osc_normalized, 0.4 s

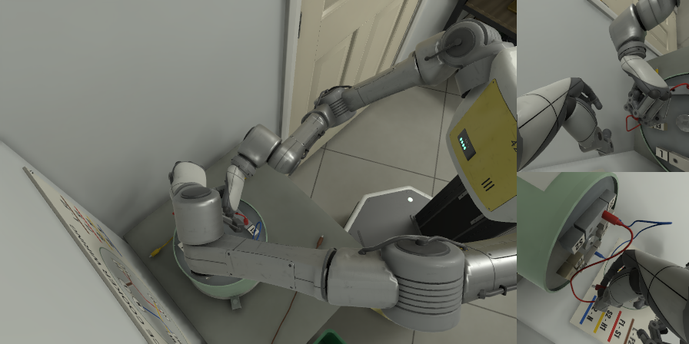R 787 -55 973, 98 4 -19, -5 100 -8, 0, tips 18 42 121, 19 62 123, 7 48 68, -11 46 60. L 796 -60 1062, 43 -11 -90, 22 98 -1, 28, tips 14 -19 123, 17 -80 124, 6 -47 80, -11 -44 71. Base. Camera 682 291 1820, -7 -44 -90, -98 21 -2

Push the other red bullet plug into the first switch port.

[0.067, 0.015, -0.133, 0.048, 0.286, 0.330, 1.00, 0.000, 0.000, 0.000, 0.000, 0.000, 0.000, 0.000, 0.000, 0.000, 0.000, 0.000, 0.000, -0.090, 0.236, 0.050, 0.000, 0.000, 0.000, 0.47, -0.006, 0.034, 0.006, 0.004, 0.018, -0.001, 0.003, -0.003, 0.000, 0.000, 0.000, 0.006, 0.000, 0.000, 0.000]
